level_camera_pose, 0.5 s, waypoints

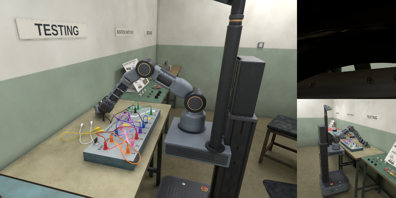R -330 508 1161, -46 49 74, -85 -1 -52, 20. Base. Camera 532, 1 34 94, 100 -2 0
R417627540454549574415499448020 B500500500

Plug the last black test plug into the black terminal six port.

R418627540454549574415499448000
